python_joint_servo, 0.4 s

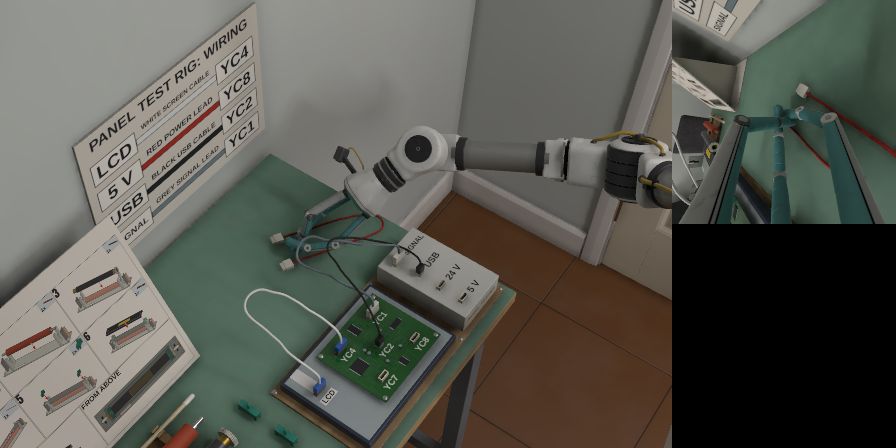R joints 42 44 -48 67 -75 40 -61, 740 -176 26, 55 62 -56, -37 -42 -83, 10, tips 0 16 192, -1 -3 197, 7 -14 192. Torso joints 389. Base. Camera 172 761 1437, 29 -56 -78, -89 -46 0
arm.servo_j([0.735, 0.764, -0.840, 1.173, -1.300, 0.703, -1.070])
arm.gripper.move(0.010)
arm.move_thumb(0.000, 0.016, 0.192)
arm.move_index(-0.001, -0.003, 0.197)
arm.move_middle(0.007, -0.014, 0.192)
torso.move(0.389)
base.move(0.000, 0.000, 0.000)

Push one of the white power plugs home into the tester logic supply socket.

arm.servo_j([0.738, 0.769, -0.840, 1.178, -1.302, 0.705, -1.064])
arm.gripper.move(0.000)
arm.move_thumb(0.000, -0.004, 0.199)
arm.move_index(0.006, 0.003, 0.199)
arm.move_middle(-0.005, 0.000, 0.199)
